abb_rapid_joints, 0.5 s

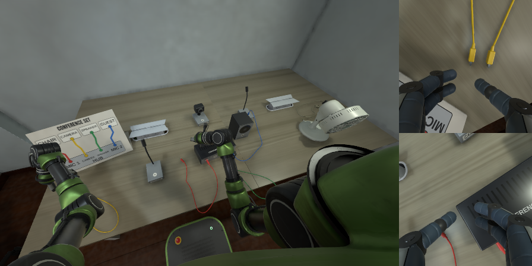R joints 0 0 124 37 -81 110, 552 -156 902, 48 -1 -88, -32 -93 -16, 27, tips 0 -22 145, 12 22 147, -12 21 146. L joints 32 36 67 -40 -109 -87, 539 579 833, 2 -2 -100, -72 69 -3, 27, tips 0 22 145, 12 -21 147, -12 -21 147. Torso joints 562. Base. Camera 107 -20 1562, 60 -18 -78, -28 -96 0
T_ROB_R: MoveAbsJ [-0.1,-0.4,124.3,36.7,-80.8,109.9], vmax, fine, tool0;
T_ROB_R: g_MoveTo 26.6;
T_ROB_R: Set_thumb [0.0,-22.4,145.3];
T_ROB_R: Set_index [11.5,21.6,146.9];
T_ROB_R: Set_middle [-11.5,21.1,146.2];
T_ROB_L: MoveAbsJ [31.9,35.7,67.0,-39.5,-108.7,-86.8], vmax, fine, tool0;
T_ROB_L: g_MoveTo 26.5;
T_ROB_L: Set_thumb [0.0,22.3,145.2];
T_ROB_L: Set_index [11.5,-21.3,146.6];
T_ROB_L: Set_middle [-11.5,-21.4,146.5];
Set_torso [561.6];
Set_base [0.0,0.0,0.0];

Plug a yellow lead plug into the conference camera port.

T_ROB_R: g_MoveTo 26.8;
T_ROB_R: Set_thumb [0.0,-22.6,145.4];
T_ROB_R: Set_index [11.5,21.5,146.1];
T_ROB_R: Set_middle [-11.5,21.2,146.1];
T_ROB_L: MoveAbsJ [32.5,44.4,50.7,-39.3,-111.3,-91.2], vmax, fine, tool0;
T_ROB_L: g_MoveTo 26.6;
T_ROB_L: Set_thumb [0.0,23.2,145.5];
T_ROB_L: Set_index [11.5,-22.2,147.0];
T_ROB_L: Set_middle [-11.5,-21.1,146.7];
Set_base [-0.1,0.1,0.0];
